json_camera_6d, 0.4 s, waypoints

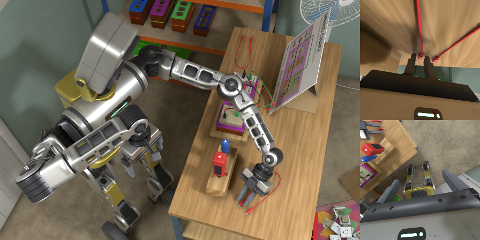R -102 116 1268, 8 56 82, -66 65 -38, 110. L 236 297 1581, -43 80 42, 65 60 -47, 22. Base. Camera 1505, -7 -56 -82
{"right": {"position": [-0.102, 0.116, 1.268], "rotation": [0.750, 0.511, -0.420, -0.657, 0.648, -0.385], "gripper": 0.110}, "left": {"position": [0.236, 0.297, 1.581], "rotation": [0.628, -0.073, 0.775, 0.651, 0.595, -0.471], "gripper": 0.022}, "base": [0.000, 0.000, 0.000]}

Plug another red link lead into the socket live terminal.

{"right": {"position": [-0.102, 0.116, 1.268], "rotation": [0.750, 0.511, -0.420, -0.657, 0.648, -0.385], "gripper": 0.110}, "left": {"position": [0.236, 0.300, 1.584], "rotation": [0.628, -0.073, 0.775, 0.651, 0.595, -0.471], "gripper": 0.022}, "base": [0.000, 0.000, 0.000]}
